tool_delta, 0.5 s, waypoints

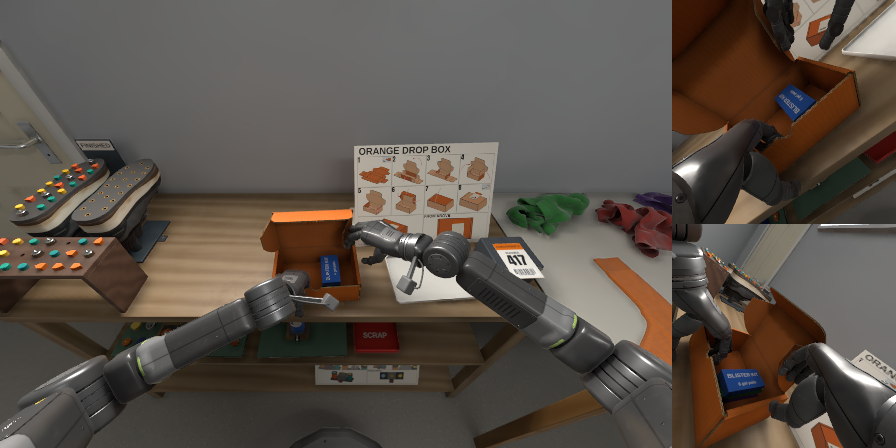R 54 496 423, -39 87 31, -68 -50 54, 39, tips 15 20 124, 21 74 126, 3 72 124, -12 75 122, -28 77 109. L -86 592 342, 3 100 4, -7 5 -100, 49, tips 16 -16 124, 21 -78 125, 4 -81 125, -12 -78 122, -28 -80 109. Base. Head 0 42. Camera 1408, 0 69 73, 100 0 0

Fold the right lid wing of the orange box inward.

R499497499500502497502t500500500i500500499m501504502r500500500l500500500 L499505515495501501501t500499500i500500500m501495505r500500500l500500500 B500500500
